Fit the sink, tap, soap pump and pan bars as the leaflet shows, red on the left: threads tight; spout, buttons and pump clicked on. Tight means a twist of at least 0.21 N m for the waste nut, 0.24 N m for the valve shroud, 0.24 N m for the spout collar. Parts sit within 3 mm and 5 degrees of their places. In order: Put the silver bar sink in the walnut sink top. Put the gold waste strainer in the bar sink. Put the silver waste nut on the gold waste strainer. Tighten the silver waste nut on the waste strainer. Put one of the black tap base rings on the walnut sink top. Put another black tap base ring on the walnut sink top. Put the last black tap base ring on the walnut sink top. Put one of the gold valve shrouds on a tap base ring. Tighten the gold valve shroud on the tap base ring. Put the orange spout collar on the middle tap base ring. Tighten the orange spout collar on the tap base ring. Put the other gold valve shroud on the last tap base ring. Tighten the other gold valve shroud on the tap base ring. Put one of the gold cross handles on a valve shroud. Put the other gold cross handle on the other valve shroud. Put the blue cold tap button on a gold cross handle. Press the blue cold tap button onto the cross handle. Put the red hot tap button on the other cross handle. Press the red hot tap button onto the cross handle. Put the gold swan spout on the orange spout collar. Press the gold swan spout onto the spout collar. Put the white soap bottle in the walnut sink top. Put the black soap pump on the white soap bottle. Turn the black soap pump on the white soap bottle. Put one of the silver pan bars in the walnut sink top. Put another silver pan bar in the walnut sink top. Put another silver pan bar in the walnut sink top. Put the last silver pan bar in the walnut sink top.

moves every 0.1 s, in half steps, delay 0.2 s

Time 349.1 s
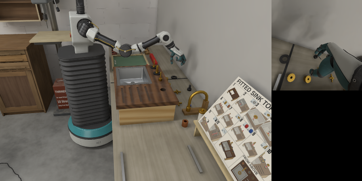C533 R580654584500600500598500481058t515510624i524584626m507583625r490540566l478539560e482635599

R512588579499482498500
R514598585500480500500
R512594582500482500500
R509572566499486498500
R505548546500490497500
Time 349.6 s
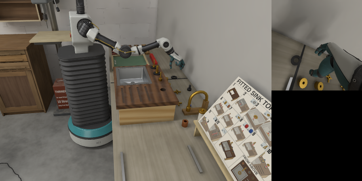C533 R583672599500600500600500493062t515508624i524585626m507585625r490540566l478539560e480640607

R502522526502494499500
hold
R497498502
hold
hold
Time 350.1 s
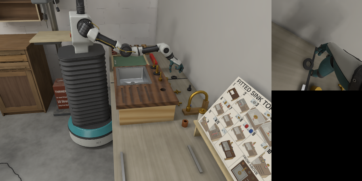C533 R585684609500600500600500500062t515508624i524585626m507585625r490540566l478539560e480640613

hold
R496518501
R496540501
R496554501
R498546501499500498500
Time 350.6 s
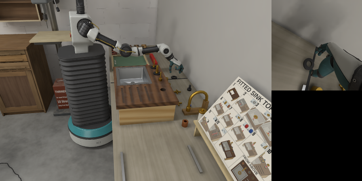C533 R584687609500600500600500500062t515508624i524585626m507585625r490540566l478539560e480640613

R497534502
R496524501
R496510501
hold
hold
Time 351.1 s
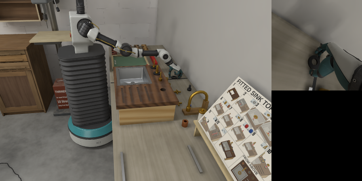C533 R585697609500600500600500500062t515508624i524585626m507585625r490540566l478539560e481639614

Rt500505500i500495500m500495500
hold
R496498501
Rt500505500i500495500m500495500
Rt500505500i500495500m500495500
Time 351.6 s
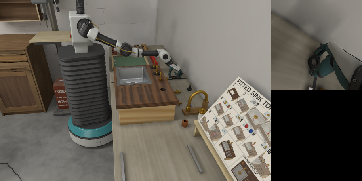C533 R585697609500600500600500500056t515510624i524582626m507581625r490540566l478539560e481639614

Ri500495500m500495500
Rt500505500i499495500m500495500
Rt500499500i499494500m499500500
Ri500494500m500501500
Rt500501500i500499500m500499500
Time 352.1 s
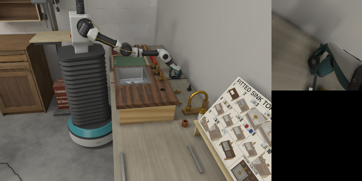C533 R585697609500600500600500500048t515513625i524576626m507575625r490540566l478539560e481639614

Rt501507499i500498499m500497499r500500499l500501499
Rt501512499i499497499m500495499r500500497l501500497
Ri499496499l501501497
Ri499495499m500495499r500500497
Rr500500497l501500497
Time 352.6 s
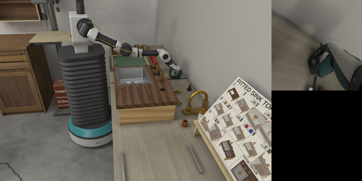C533 R585697609500600500600500500046t515514624i524575625m506575625r490540564l479539558e481639614

Rr500500497l500500498
Rt500510499r500500497l500500498
Rr500500497l500500498
hold
Rr500501498l500501498
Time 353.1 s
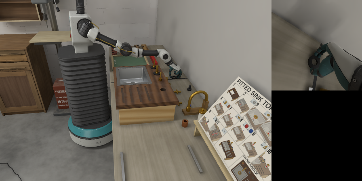C533 R585697609500600500600500500045t515514624i523575625m506574625r490540560l479540555e481639614

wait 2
R496492501i500495500r499501499l500501499
R496484501
R496476501
R497470500r500501499
R496454501
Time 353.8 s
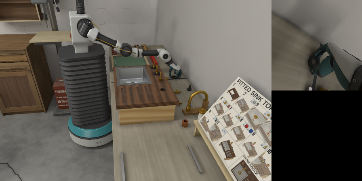C533 R585696610500600500600500500045t515514624i524574626m506574625r490542557l478541551e481639614

R496434501
R496406498
R496384491500504500500
R492372473500510500500
R485380454500516500500
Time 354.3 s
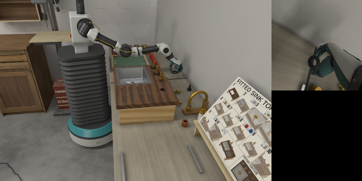C533 R584681609500600500600500500045t515514624i524574626m506574625r490542556l478541551e480640613

R480400424500524500500
R474422402500532500500
R464444387498538501500
R456454383498540501500
R449458383500540500500
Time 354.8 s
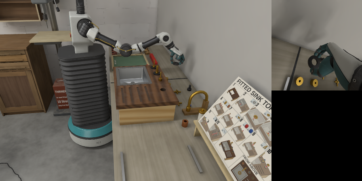C533 R581657592501600500598499481045t515514624i524574626m506574625r490542556l478541551e482637605

R442460386500538500500
R435460391500536500500
R432460393498536501500
R429462396498536501500
R423462398498536501500
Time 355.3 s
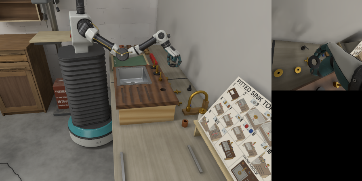C533 R568648563501600499587499450045t515514624i524574626m506574625r490542556l478541551e477638588

R420464400500534500500
R422464406500532500500t502510499r500501500
R431470422500526500500
R445476441498522501500
R461494462498514501500
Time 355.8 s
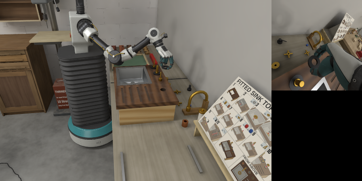C533 R552641540500600499570499429045t515514624i524574626m506574625r490543556l478541551e467637566

R475508477500508500500
R486510488500504500500
hold
hold
hold
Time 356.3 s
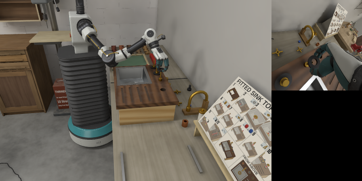C533 R543640530500600499561499421045t516514624i524574626m506574625r490543556l478541551e458633554

hold
R498506501
R497516500
R496524501t500510499i499495499
R496526501
R497534502
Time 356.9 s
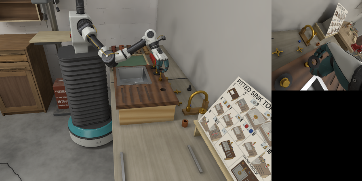C533 R543642530500600499561499421045t516514624i524574626m506574625r490543556l478541551e457633553

R498542501
R498542501
R498536501
R497528502
R497524502
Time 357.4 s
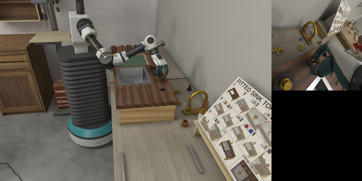C533 R543652530500600499561499421045t515514624i524574625m506574625r490543556l478541551e453636552

R497520502
R497518502
R497510502
hold
hold
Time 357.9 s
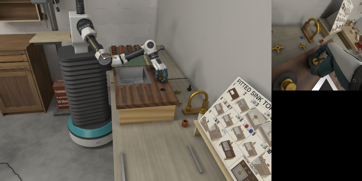C533 R543659530500600499561499421045t515514624i524574625m506574625r490543556l478541551e451638552

R498494501t500508499i500496499m500497499
R498492501t500503500i500499500m500499500
R498486501t500499500i500501500m500501500
R497476502t500497500i500503500m500503500
R498458504t500495500i500505500m500505500
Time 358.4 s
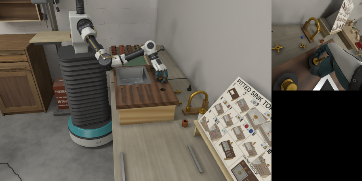C533 R543659530500600499561499421046t515514624i524575625m506574625r490543556l478541551e451639552

R503444510500502500500t500496500i500508500m500508500r500498503l500499501
R523442533500510500500t500499500i500506500r500499503l501498505
R543450560500516500500r500498507l500499504
R562466591500520500500r500499505l500499503
R569482611500526500500r500500504l500500502
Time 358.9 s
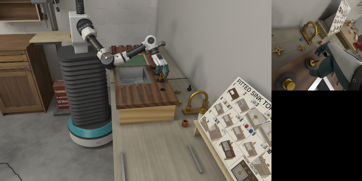C533 R545650532500600499559499419058t515509624i524583625m506582625r490542558l478540553e457638557

R567492625500528500500r500500502
R559494631500530500500r500500502l501500502
R543494633500532500500
R529496634500532500500r500499501l500500502
R513514630499532498500
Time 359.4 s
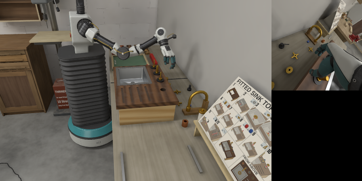C533 R561646559500600500541500409059t515510624i524583625m506583625r490541565l478540557e480636593

R501536624499530498500l500500501
R495574596500522500500
R494606562500514500500
R493628528
R496628511502502499500
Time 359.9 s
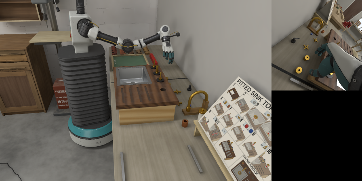C533 R564653589500600499517499401059t515510624i524583625m506583625r490540566l478539559e484632617

R497604502
R496576501
R497540500
R497514502500500500500
R498498501
